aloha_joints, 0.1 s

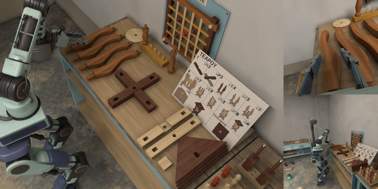R joints -41 54 26 114 59 -68 152, 461 413 78, 86 11 -51, 13 -99 1, 64. Torso joints 287. Base. Camera 139 -860 1247, 30 51 -81, 87 -49 1
[-0.715, 0.949, 0.462, 1.985, 1.034, -1.195, 2.657, 0.46, 0.287, 0.000, 0.000, 0.000]

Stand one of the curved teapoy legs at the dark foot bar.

[-0.713, 0.987, 0.445, 1.964, 0.991, -1.194, 2.681, 0.46, 0.287, 0.000, 0.000, 0.000]
